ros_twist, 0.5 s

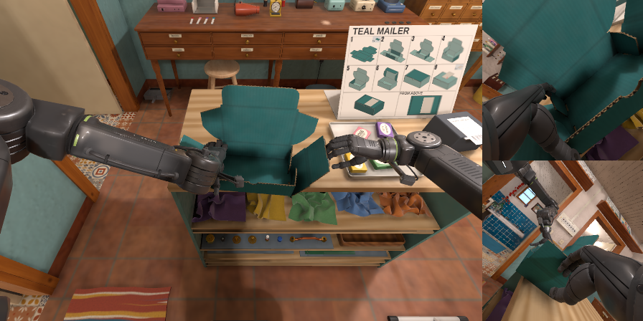R 514 -243 909, 9 67 -73, 10 73 68, 28, tips 13 19 104, 17 60 105, 4 59 105, -10 60 102, -23 62 92. L 511 55 876, 16 -2 -99, -98 10 -16, 81, tips 13 31 88, 18 -110 90, 3 -110 91, -11 -111 88, -26 -105 70. Base. Head 0 50. Camera 128 -2 1376, 64 0 -77, 0 -100 0

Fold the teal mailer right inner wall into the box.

right_twist: {linear: {x: 0.011, y: 0.110, z: 0.023}, angular: {x: 0.03, y: 0.00, z: 0.00}}
right_gripper: {position: 0.029}
right_thumb: {thumb_x: 0.000, thumb_y: 0.000, thumb_z: 0.000}
right_index: {index_x: 0.000, index_y: 0.000, index_z: 0.000}
right_middle: {middle_x: -0.002, middle_y: 0.002, middle_z: 0.000}
right_ring: {ring_x: 0.000, ring_y: 0.000, ring_z: 0.000}
right_little: {little_x: 0.000, little_y: 0.000, little_z: 0.000}
left_twist: {linear: {x: 0.000, y: 0.000, z: 0.000}, angular: {x: 0.00, y: 0.00, z: 0.00}}
left_gripper: {position: 0.081}
left_thumb: {thumb_x: -0.001, thumb_y: -0.001, thumb_z: 0.003}
left_index: {index_x: 0.000, index_y: 0.000, index_z: 0.000}
left_middle: {middle_x: 0.000, middle_y: 0.000, middle_z: 0.000}
left_ring: {ring_x: 0.000, ring_y: 0.000, ring_z: 0.000}
left_little: {little_x: 0.000, little_y: 0.000, little_z: 0.000}
cmd_vel: {linear: {x: 0.000, y: 0.000}, angular: {z: 0.000}}
head: {pan: 0.00, tilt: 0.00}
